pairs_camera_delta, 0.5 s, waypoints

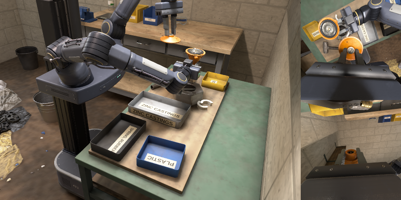R 197 -171 1058, 44 -48 76, -90 -28 35, 34. L 85 -288 986, 8 92 39, -83 28 -49, 25. Base. Camera 1501, 4 -84 -55

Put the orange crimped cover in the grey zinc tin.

R: position x=+8 y=+2 z=-3 rotation rx=+0.0 ry=+0.1 rz=-0.2 grip=-34 | L: position x=-74 y=+100 z=+6 rotation rx=-0.1 ry=+0.3 rz=+0.5 grip=-7 | base forward=+0 left=+0 turn_left=+0.0
